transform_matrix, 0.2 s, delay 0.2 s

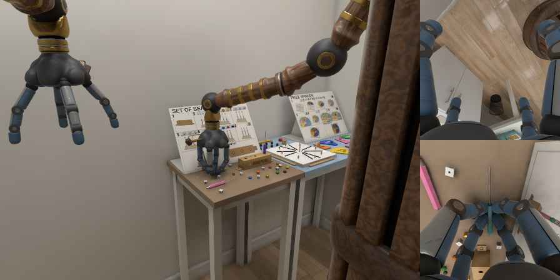R 593 104 819, 0 0 -100, 80 -60 0, 16, tips 0 -18 179, 18 0 180, 0 18 180, -18 0 180. L 419 572 1090, 0 0 -100, 26 -97 0, 195, tips 0 110 179, 110 0 179, 0 -110 179, -110 0 179. Base. Camera -261 470 1225, 89 -37 -28, -39 -92 -2
right matrix: 0.603 0.798 -0.002 0.593 0.798 -0.603 -0.003 0.104 -0.004 0.000 -1.000 0.819; gripper: 0.016; thumb: 0.000 -0.018 0.179; index: 0.018 0.000 0.180; middle: 0.000 0.018 0.180; ring: -0.018 0.000 0.180
left matrix: 0.965 0.262 -0.002 0.419 0.262 -0.965 0.000 0.572 -0.002 -0.001 -1.000 1.090; gripper: 0.195; thumb: 0.000 0.110 0.179; index: 0.110 0.000 0.179; middle: 0.000 -0.110 0.179; ring: -0.110 0.000 0.179
base: 0.000 0.000 0.000

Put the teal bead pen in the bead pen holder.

right matrix: 0.602 0.798 -0.003 0.592 0.798 -0.602 -0.002 0.104 -0.003 -0.002 -1.000 0.817; gripper: 0.000; thumb: 0.000 -0.014 0.176; index: 0.012 -0.001 0.176; middle: -0.001 0.010 0.175; ring: -0.010 0.001 0.175
left matrix: 0.965 0.262 -0.003 0.419 0.262 -0.965 0.001 0.572 -0.003 -0.001 -1.000 1.090
